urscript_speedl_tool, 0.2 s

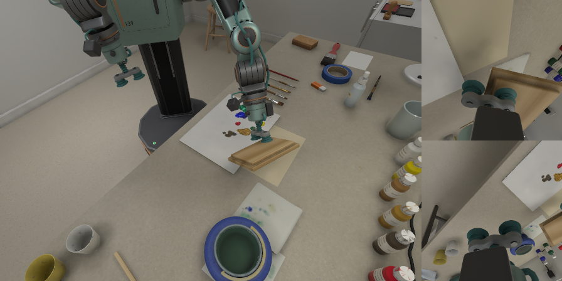R -236 320 482, 18 98 -8, 93 -14 35, 40. L 113 474 383, 16 80 -58, 47 -58 -67, 0. Camera 564, -5 77 63, 100 7 0

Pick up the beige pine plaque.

speedl(in_tool([0.000, 0.000, 0.000, 0.00, 0.00, 0.00]), a=5) # right
rq_move(0) # right
speedl(in_tool([-0.103, -0.056, -0.021, -0.19, -0.17, 0.68]), a=5) # left
rq_move(255) # left
